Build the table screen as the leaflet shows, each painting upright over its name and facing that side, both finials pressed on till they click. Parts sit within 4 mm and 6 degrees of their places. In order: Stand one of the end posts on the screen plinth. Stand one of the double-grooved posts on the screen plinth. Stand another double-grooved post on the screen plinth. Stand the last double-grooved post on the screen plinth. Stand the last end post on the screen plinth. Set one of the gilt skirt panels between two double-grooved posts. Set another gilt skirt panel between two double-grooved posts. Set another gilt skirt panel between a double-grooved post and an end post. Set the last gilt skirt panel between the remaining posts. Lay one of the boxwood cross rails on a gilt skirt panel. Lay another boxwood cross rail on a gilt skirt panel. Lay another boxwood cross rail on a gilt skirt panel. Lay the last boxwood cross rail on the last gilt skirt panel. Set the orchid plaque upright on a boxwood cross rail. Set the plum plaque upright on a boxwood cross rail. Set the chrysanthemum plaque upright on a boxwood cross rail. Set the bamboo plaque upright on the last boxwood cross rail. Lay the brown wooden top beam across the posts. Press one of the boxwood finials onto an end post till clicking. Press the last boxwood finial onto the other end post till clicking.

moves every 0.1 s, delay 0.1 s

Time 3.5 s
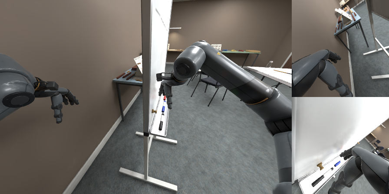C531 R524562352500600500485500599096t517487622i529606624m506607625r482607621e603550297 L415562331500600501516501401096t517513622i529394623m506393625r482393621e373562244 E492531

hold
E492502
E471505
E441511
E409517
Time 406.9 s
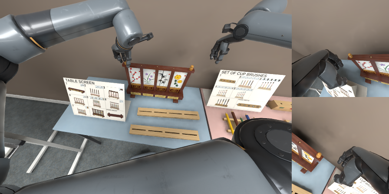C555 R594576368501598482514517598034t516521623i526572625m506572624r487540567e618520266 L471575362496600506561507421035t517478624i526428625m506427624r487460567e411527293 E488555

hold
hold
hold
hold
hold
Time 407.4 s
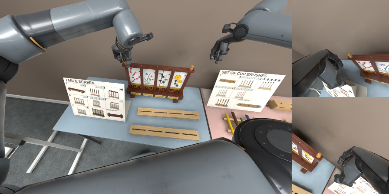C555 R594576368501598482514517598034t516521623i526572625m506572624r487540567e618520266 L471575362496600506561507421035t517478624i526428625m506427624r487460567e411527293 E488555

done
